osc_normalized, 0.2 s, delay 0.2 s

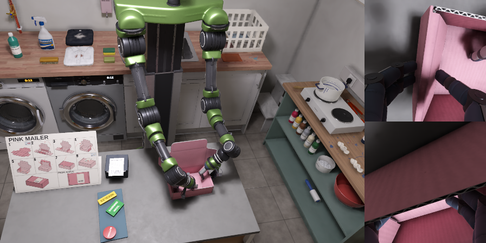R 592 -35 22, -37 10 -92, -38 -92 5, 59, tips 0 -39 146, 12 37 146, -12 38 146. L 579 97 42, 3 -15 -99, 0 -99 15, 26, tips 0 23 146, 12 -20 146, -12 -21 147. Base. Camera 1364 -410 1354, -66 27 -70, 28 95 9

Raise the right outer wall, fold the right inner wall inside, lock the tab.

[0.000, 0.000, 0.000, 0.000, 0.000, 0.000, 0.30, 0.000, 0.000, 0.000, 0.000, 0.010, 0.002, 0.000, 0.000, 0.000, 0.000, 0.000, 0.000, 0.000, 0.000, 0.000, 0.66, 0.000, 0.000, 0.000, 0.000, 0.000, 0.000, 0.000, 0.007, -0.006, 0.000, 0.000, 0.000]
